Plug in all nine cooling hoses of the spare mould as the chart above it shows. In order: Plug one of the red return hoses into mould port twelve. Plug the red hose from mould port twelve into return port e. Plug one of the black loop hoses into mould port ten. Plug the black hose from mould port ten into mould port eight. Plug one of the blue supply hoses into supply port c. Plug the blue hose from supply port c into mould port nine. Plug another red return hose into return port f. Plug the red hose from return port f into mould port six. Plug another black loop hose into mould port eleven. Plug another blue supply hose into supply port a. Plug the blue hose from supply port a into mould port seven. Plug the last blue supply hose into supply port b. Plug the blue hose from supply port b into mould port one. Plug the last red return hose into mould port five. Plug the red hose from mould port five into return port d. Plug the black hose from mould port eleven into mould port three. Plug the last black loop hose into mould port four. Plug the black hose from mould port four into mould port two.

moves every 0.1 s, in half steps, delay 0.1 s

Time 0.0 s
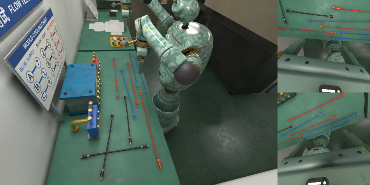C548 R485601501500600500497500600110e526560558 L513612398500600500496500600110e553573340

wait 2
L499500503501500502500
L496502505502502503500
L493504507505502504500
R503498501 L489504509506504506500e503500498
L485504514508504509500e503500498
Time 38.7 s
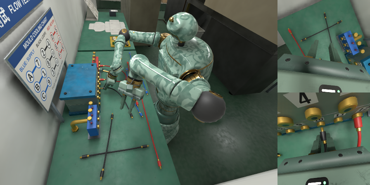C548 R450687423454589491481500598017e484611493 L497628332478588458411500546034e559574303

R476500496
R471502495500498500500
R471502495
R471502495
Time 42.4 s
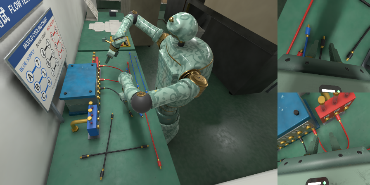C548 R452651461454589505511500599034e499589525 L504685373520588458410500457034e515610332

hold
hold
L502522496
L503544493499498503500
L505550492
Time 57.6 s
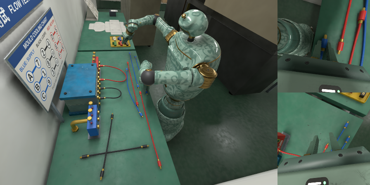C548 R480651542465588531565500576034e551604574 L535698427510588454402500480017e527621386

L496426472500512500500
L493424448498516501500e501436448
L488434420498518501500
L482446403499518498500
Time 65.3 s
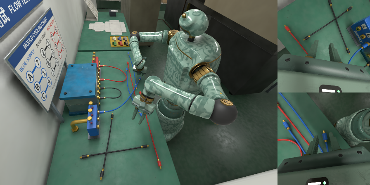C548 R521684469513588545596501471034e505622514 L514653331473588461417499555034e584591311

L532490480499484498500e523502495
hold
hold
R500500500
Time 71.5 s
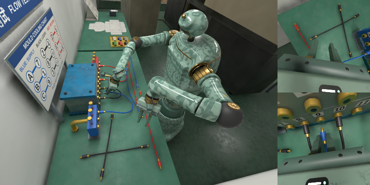C548 R456687411454589491481500598017e507618480 L519651328478588458412500547034e590593309

R475500497500498500500
R476500496
R476500496
R476500496
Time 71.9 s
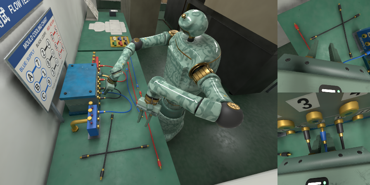C548 R451687410455589491481500598017e508619477 L519651328478588458412500547034e590593309

R471502495
R468502494
R471502495498500504500
hold
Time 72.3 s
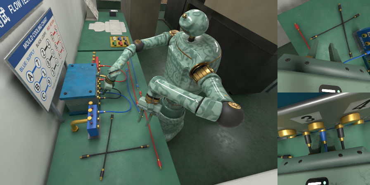C548 R448687410456590492481500598017e510621473 L520651328478588458412500547034e590593309

hold
R483502499
R490502499
R498502501
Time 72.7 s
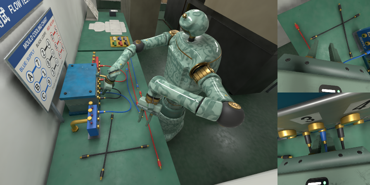C548 R448687410456590492481500598017e510621473 L520651328478588458412500547034e590593309

R503502501
R506502501
hold
hold
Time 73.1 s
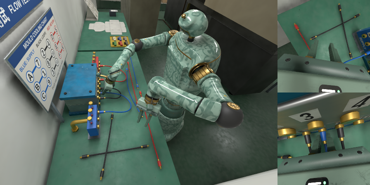C548 R448687410454588491481500598017e509620475 L519651328478588458412500547034e590593309

R503500501501500497514
R500500500
R497498499500500500500
hold
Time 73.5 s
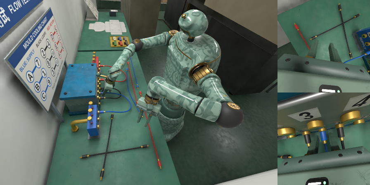C548 R448687410455589491481500598031e509620475 L519651328478588458412500547034e590593309

hold
R506494501
R517474504
R528452506500502500500
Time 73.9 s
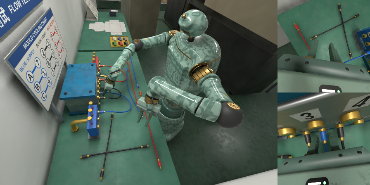C548 R449686410454589491481500598031e509620475 L519651328478588458412500547034e590593309

R544434510500508500500
R558426514502518499500e493442526
R572424517502528499500e497438518
R582424518502536499500e504432507
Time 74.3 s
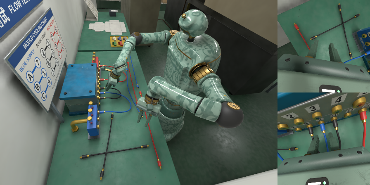C548 R458673412453588495489500599031e506610481 L519651328478588458412500547034e590593309

R585426520502538499500e508434502
R587426519502540499500
R588424521502540499500
R587426519502540499500
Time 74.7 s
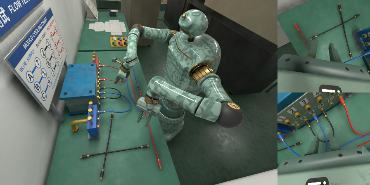C548 R476657415453588507516501599031e508596482 L519651328478588458412500547034e590593309

R587424519502540499500
R587426519502540496500
R584436518502540496500
R582450518502540499503
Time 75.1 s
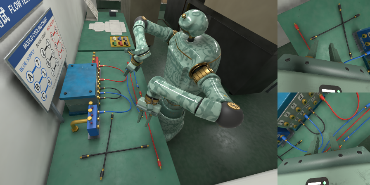C548 R493642419458589519543500590031e513583480 L519651328478588458412500547034e590593309

R574472517502542499500e517482478
R563496515502540499500
R555526513502540499500 L500498500
R547548511502540499500
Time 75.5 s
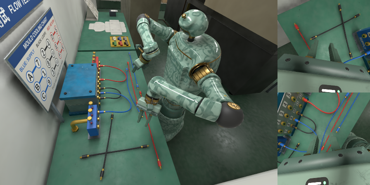C548 R508638422465589531567500575034e516578476 L519651328478588458412500547034e590593309

R539574509502540499500
R530592507502540499500
R526604507500538500500
R525606506500538500500e483594484
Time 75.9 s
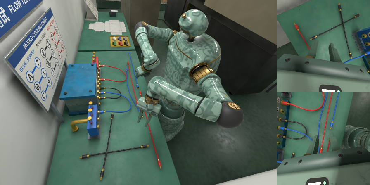C548 R515654424476588541585499552034e514588471 L519651328478588458412500547034e590593309

R528610506500538500500
R526604505499536498500
R522592505499532498500
R517570504498526501500
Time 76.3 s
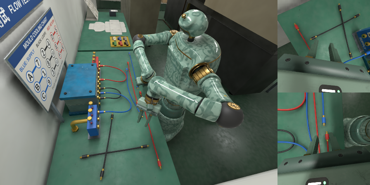C548 R520677425488588546596499527034e512608468 L519651328478588458412500547034e590593309

R509540504498514501500
hold
hold
R502498499
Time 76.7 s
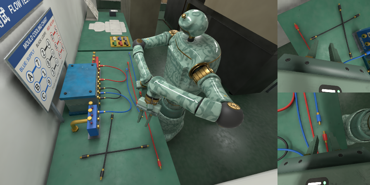C548 R522684425492588546598499519034e512616468 L519651328478588458412500547034e590593309

R502502499500500500500
R501522497
R500542496
R501548494e507540493
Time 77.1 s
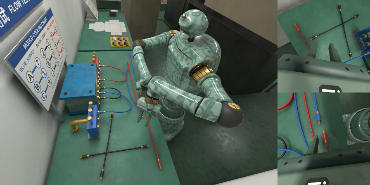C548 R522687425492588546598499519034e512617467 L519651328478588458412500547034e590593309

R502546496
R501540497
R500532500
R500518500499500503500
